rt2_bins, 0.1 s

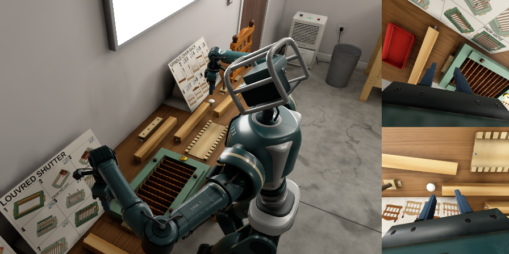R 435 -470 141, 1 0 -100, -23 97 0, 45. L 410 413 185, 1 0 -100, 26 -96 0, 43. Base. Camera -136 908 1075, 35 -70 -63, -88 -47 3

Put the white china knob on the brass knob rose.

0 129 127 127 128 128 114 150 128 128 128 128 128 128 156 128 128 128
